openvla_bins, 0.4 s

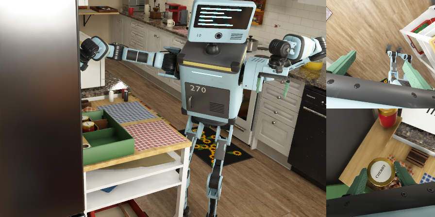R -497 -178 1874, -60 65 47, 31 -35 88, 62. L 499 -75 1609, -6 92 39, -93 -20 32, 110. Base. Camera 848, 6 -92 -39

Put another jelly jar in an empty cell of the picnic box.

170 148 108 127 142 134 120 128 128 128 128 128 128 255 128 128 128
